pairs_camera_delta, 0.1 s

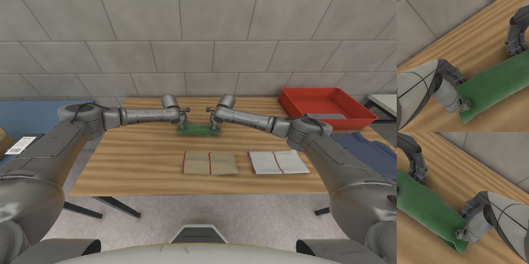R 89 -30 849, -13 83 54, -6 -55 83, 28, tips 15 26 134, 25 72 135, 7 68 135, -11 70 131. L -91 -39 858, 13 81 57, -8 59 -81, 42, tips 14 -20 133, 25 -79 135, 6 -77 135, -11 -78 131. Base. Head 0 49. Camera 644, 0 -66 -75

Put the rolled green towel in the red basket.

R: position x=-1 y=+4 z=-2 rotation rx=-1.6 ry=-0.3 rz=-0.4 grip=-17 thumb thumb_x=+1 thumb_y=+3 thumb_z=+0 index index_x=+0 index_y=-5 index_z=+0 middle middle_x=+0 middle_y=-5 middle_z=+0 ring ring_x=+0 ring_y=-5 ring_z=+0 | L: position x=+0 y=+4 z=-1 rotation rx=-1.1 ry=+0.0 rz=+0.0 grip=-7 thumb thumb_x=+0 thumb_y=-3 thumb_z=+1 index index_x=+0 index_y=+4 index_z=+0 middle middle_x=+0 middle_y=+5 middle_z=+0 ring ring_x=+0 ring_y=+5 ring_z=+0 | base forward=+0 left=+0 turn_left=+0.0
